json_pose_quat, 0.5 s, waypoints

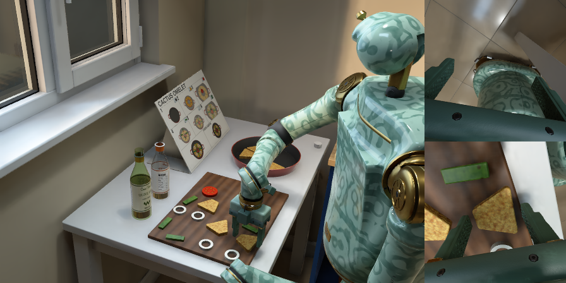R 342 -132 797, 0 -1 -100, -85 52 -1, 70. L 377 165 709, 0 0 -100, 0 -100 0, 110. Base. Camera 442 931 1662, 1 -89 -46, -100 -4 4
{"right": {"position": [0.342, -0.132, 0.797], "rotation": [0.001, 0.488, -0.873, 0.004], "gripper": 0.070}, "left": {"position": [0.377, 0.165, 0.709], "rotation": [0.000, -1.000, 0.000, 0.000], "gripper": 0.110}, "base": [0.000, 0.000, 0.000]}

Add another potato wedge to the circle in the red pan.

{"right": {"position": [0.343, -0.132, 0.789], "rotation": [0.000, 0.488, -0.873, 0.003], "gripper": 0.052}}
